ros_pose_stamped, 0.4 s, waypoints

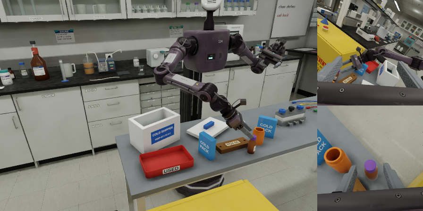R 639 -202 113, 50 55 -67, 74 -68 0, 53. L 468 58 400, 35 -93 -7, -86 -35 38, 110. Base. Camera 1179 -957 629, -82 41 -40, 46 89 -3
right_pose: {position: {x: 0.6385, y: -0.2023, z: 0.1134}, orientation: {x: -0.837, y: -0.366, z: -0.372, w: 0.165}}
right_gripper: {position: 0.0527}
left_pose: {position: {x: 0.4682, y: 0.0578, z: 0.4005}, orientation: {x: 0.671, y: -0.292, z: 0.473, w: 0.490}}
left_gripper: {position: 0.1100}
base: {forward: 0.0000, left: 0.0000, turn_left: 0.000}

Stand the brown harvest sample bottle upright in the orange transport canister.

right_pose: {position: {x: 0.6498, y: -0.1893, z: 0.0978}, orientation: {x: -0.837, y: -0.366, z: -0.372, w: 0.164}}
left_pose: {position: {x: 0.4683, y: 0.0580, z: 0.4004}, orientation: {x: 0.671, y: -0.292, z: 0.474, w: 0.490}}
